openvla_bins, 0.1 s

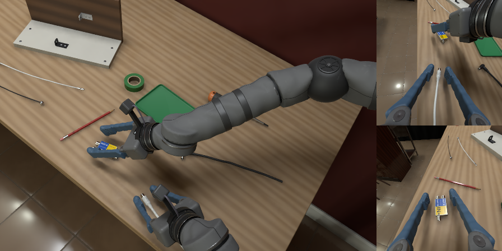R -226 41 861, -83 9 55, 30 -76 57, 56. L -96 172 787, -54 -16 83, 78 -46 42, 30. Camera 796, 11 -57 -81

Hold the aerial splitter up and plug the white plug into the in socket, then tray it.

128 129 130 128 129 129 115 128 129 130 128 128 129 62
